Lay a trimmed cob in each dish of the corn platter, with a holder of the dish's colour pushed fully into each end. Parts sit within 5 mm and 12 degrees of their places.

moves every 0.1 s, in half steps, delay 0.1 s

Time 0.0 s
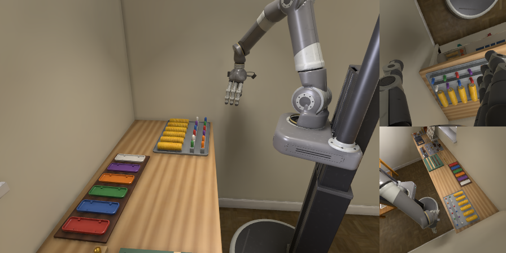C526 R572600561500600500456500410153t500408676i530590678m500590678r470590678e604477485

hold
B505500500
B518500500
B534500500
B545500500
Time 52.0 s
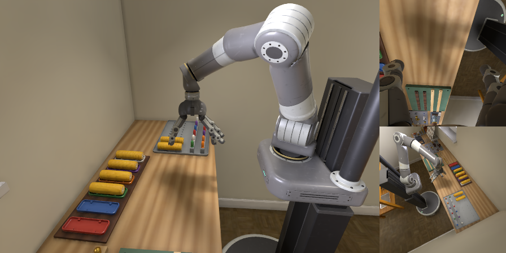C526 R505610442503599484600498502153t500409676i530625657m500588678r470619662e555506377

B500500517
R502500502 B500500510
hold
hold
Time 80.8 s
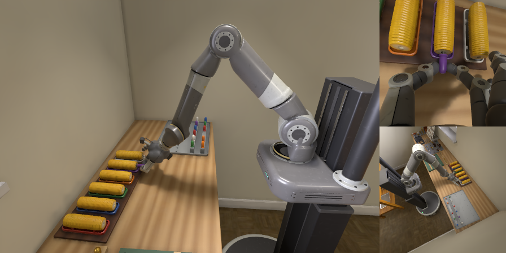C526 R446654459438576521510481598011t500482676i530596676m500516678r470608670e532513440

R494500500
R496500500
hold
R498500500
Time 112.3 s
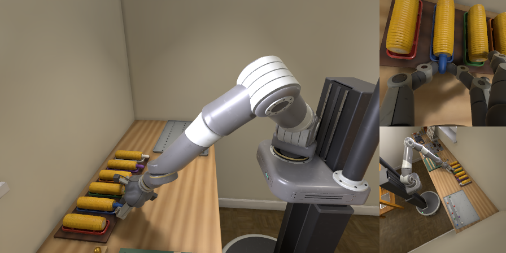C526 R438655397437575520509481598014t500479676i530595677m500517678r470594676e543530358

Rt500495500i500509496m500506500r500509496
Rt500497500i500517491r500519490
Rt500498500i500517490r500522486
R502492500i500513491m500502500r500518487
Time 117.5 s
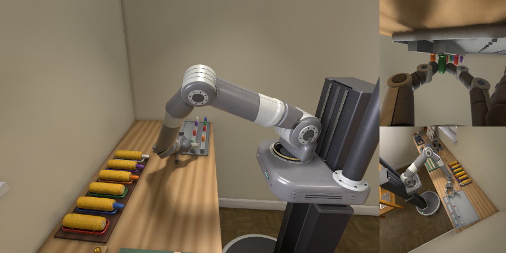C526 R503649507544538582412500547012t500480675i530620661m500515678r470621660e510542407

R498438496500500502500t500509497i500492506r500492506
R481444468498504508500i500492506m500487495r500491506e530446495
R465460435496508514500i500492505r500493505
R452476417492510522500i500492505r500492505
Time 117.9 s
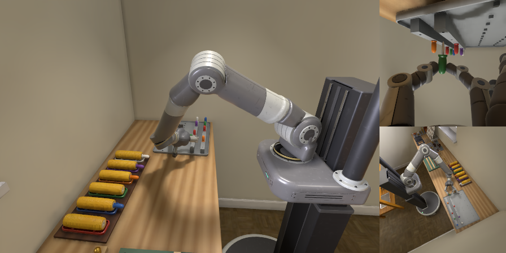C526 R501637502543541580413497549012t500481675i530611668m500515677r470611668e515533406

R450488409489514532500i500492505r500492505
R448498407487520540500i500492504r500495503
R450502409483522546500r500496502
R448504409483522548500
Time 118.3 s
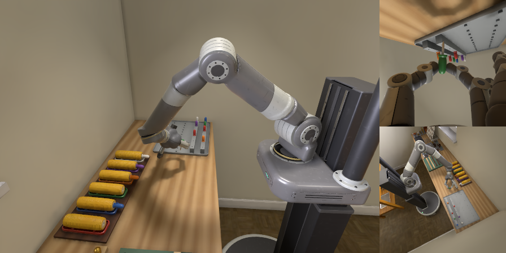C526 R490635482539558571422480559012t500481675i530600674m500515677r470603673e522523403

R450506409483522548500i500495502r500497501
R448510409483522550500r500497501
R450510409481522550500r500496502
R452512409481520548500r500496502
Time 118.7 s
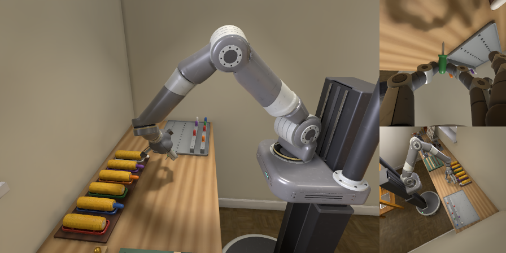C526 R478637461524578557444463574012t500481675i530595676m500515677r470599674e529515402

R450514409483520550500
R450518409483522550500
R452520413481522550500
R452522413481520550500
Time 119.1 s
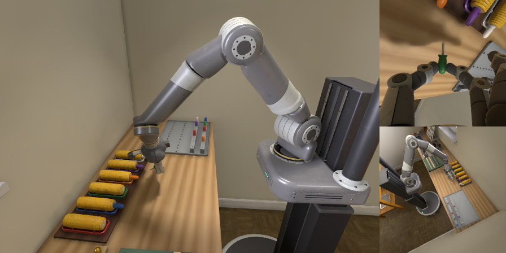C526 R466641440501590544472458586012t500481675i530595676m500515677r470596676e535510399

R452526413483520548500
R454530419485518544500
R455534429485516540500
R465538453489512530500
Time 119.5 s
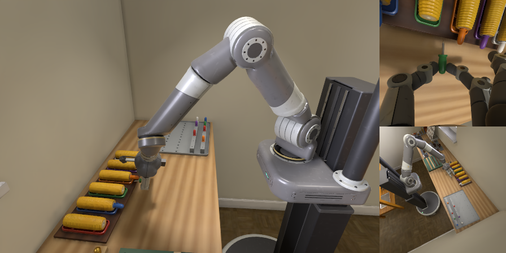C526 R455647422476591535500464593012t500481675i530595676m500515677r470596676e538511391

R474540475494508522500
R482532490496504512500
R490522498
R496510504500500502500
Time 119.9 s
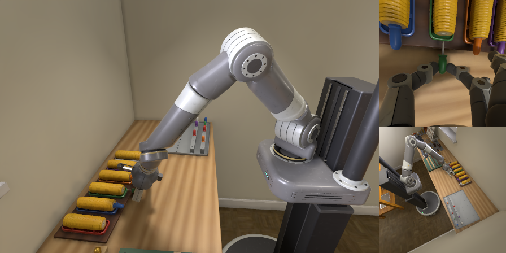C526 R450654416466588532510469595012t500481675i530595676m500515677r470596676e536517381

hold
R500500500
R500500500
hold
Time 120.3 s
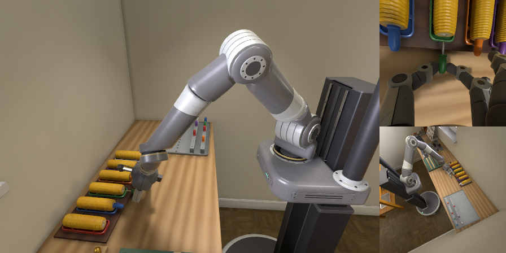C526 R449655416466588532510469595012t500481675i530595676m500515677r470596676e535518381

R500500502
R498500502
R492500504
R486498504
R482498504
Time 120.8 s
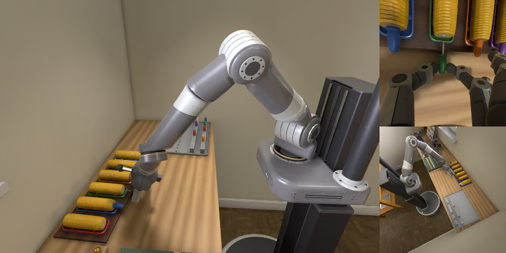C526 R449655417465588532510469595012t500481675i530595676m500515677r470596676e535518381

R480500504
R480500502e488504516
R480500502e488504516
R480498504e490506510
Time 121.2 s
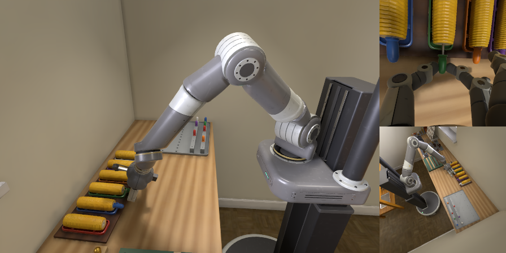C526 R444655417466588532510469595012t500481675i530595676m500515677r470596676e532519383

R484500502
R486500502
R490500502
R494500502
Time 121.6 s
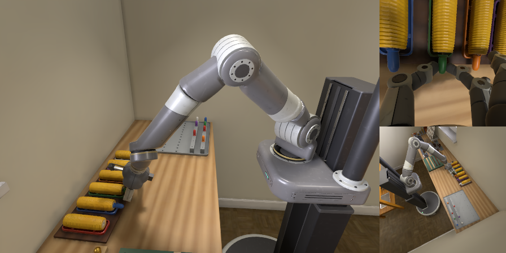C526 R441655418466588532510469595012t500481675i530595676m500515677r470596676e530521385

R496500500
hold
hold
hold
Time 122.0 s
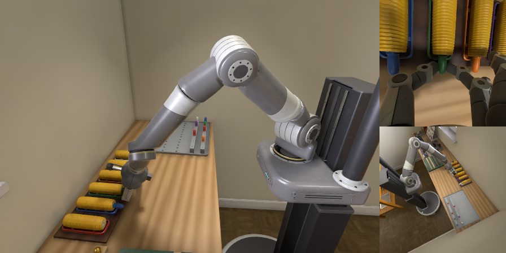C526 R440655418466588532510469595012t500481675i530595676m500515677r470596676e530521385

R500502500t500505499m500494498
Rt500501500m500499500
Rt500498500m500501500
Rt500497500m500502500
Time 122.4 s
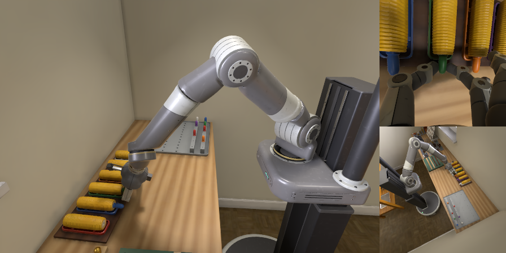C526 R440655418466588532510469595013t500480676i530595676m500517678r470596676e530521385

Rt500496500m500503500
Rt500495500i500509496m500506500r500508496
Rt500497500i500517491r500517490
Rt500498500i500517490m500504500r500520487
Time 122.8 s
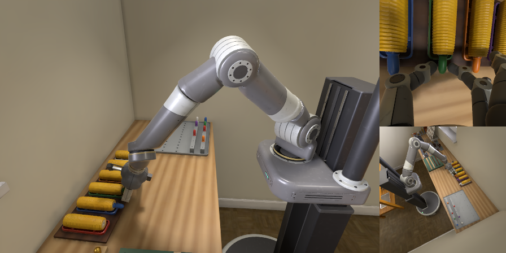C526 R440655418466588532510469595022t500475676i530600674m500521678r470600674e530521385

Rt500499500i500516489r500516489
R502494500i500514490r500512491
R502484498i500510492r500508493
R506468494i500506495r500505496
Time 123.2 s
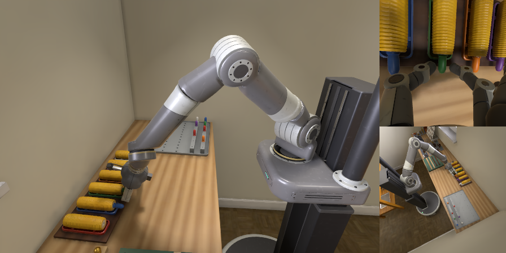C526 R440654418466588532510469595026t500474676i530620661m500524678r470620661e530521385

R510456498r500503497
R525452527502496494500r500502499
R541454563504494486500
R550462593506490478500
